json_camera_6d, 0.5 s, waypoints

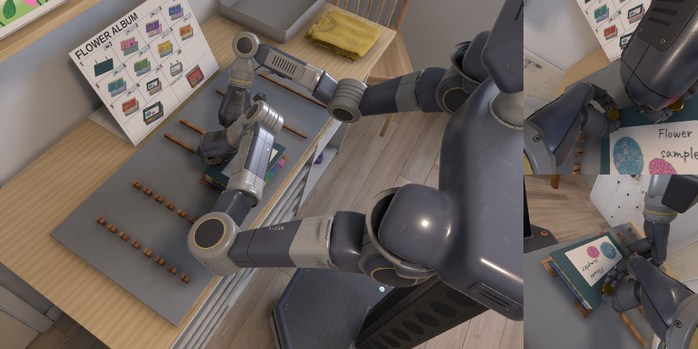R -62 -118 1108, -8 56 83, -19 81 -56, 18, tips 15 30 124, 24 64 125, 6 62 125, -10 40 63, -21 39 57. L -119 -40 1052, -7 56 82, 97 22 -6, 19, tips 16 -29 124, 23 -64 126, 6 -63 125, -10 -41 65, -22 -39 59. Base. Camera 941, 7 -56 -83
{"right": {"position": [-0.062, -0.118, 1.108], "rotation": [0.979, 0.200, -0.038, -0.186, 0.806, -0.562], "gripper": 0.018, "thumb": [0.015, 0.030, 0.124], "index": [0.024, 0.064, 0.125], "middle": [0.006, 0.062, 0.125], "ring": [-0.010, 0.040, 0.063], "little": [-0.021, 0.039, 0.057]}, "left": {"position": [-0.119, -0.040, 1.052], "rotation": [0.214, -0.799, 0.562, 0.974, 0.218, -0.061], "gripper": 0.019, "thumb": [0.016, -0.029, 0.124], "index": [0.023, -0.064, 0.126], "middle": [0.006, -0.063, 0.125], "ring": [-0.010, -0.041, 0.065], "little": [-0.022, -0.039, 0.059]}, "base": [0.000, 0.000, 0.000]}

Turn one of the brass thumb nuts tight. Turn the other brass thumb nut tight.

{"right": {"position": [-0.062, -0.118, 1.107], "rotation": [0.540, 0.721, -0.435, -0.838, 0.411, -0.360], "gripper": 0.002, "thumb": [0.017, 0.043, 0.121], "index": [0.023, 0.056, 0.123], "middle": [0.006, 0.057, 0.123], "ring": [-0.010, 0.041, 0.058], "little": [-0.021, 0.039, 0.054]}, "left": {"position": [-0.118, -0.039, 1.052], "rotation": [0.853, -0.396, 0.339, 0.517, 0.729, -0.449], "gripper": 0.002, "thumb": [0.016, -0.042, 0.120], "index": [0.023, -0.055, 0.123], "middle": [0.006, -0.056, 0.123], "ring": [-0.010, -0.041, 0.059], "little": [-0.021, -0.040, 0.055]}, "base": [0.000, 0.000, 0.000]}
